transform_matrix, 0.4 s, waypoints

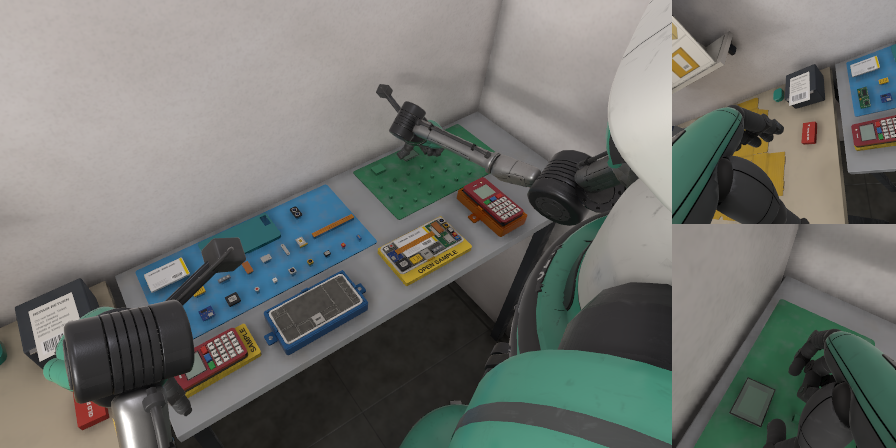R 480 -520 37, 30 -13 -95, -40 -92 0, 29, tips 16 16 107, 16 78 107, 7 43 74, -10 40 66, -22 39 59. L 415 274 340, 0 0 -100, -100 0 0, 96, tips 15 12 123, 21 -106 124, 4 -106 125, -12 -107 122, -28 -104 102. Base. Camera 116 328 812, 39 -53 -75, -83 -56 -3
right matrix: 0.866 -0.402 0.299 0.480 -0.379 -0.916 -0.133 -0.520 0.327 0.002 -0.945 0.037; gripper: 0.029; thumb: 0.016 0.016 0.107; index: 0.016 0.078 0.107; middle: 0.007 0.043 0.074; ring: -0.010 0.040 0.066; little: -0.022 0.039 0.059
left matrix: 0.000 -1.000 0.000 0.415 -1.000 0.000 0.000 0.274 0.000 0.000 -1.000 0.340; gripper: 0.096; thumb: 0.015 0.012 0.123; index: 0.021 -0.106 0.124; middle: 0.004 -0.106 0.125; ring: -0.012 -0.107 0.122; little: -0.028 -0.104 0.102
base: 0.000 0.000 0.000

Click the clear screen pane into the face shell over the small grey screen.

right matrix: 0.859 -0.403 0.317 0.504 -0.379 -0.915 -0.138 -0.528 0.345 -0.002 -0.938 0.005; gripper: 0.030; index: 0.016 0.077 0.107; little: -0.021 0.039 0.060
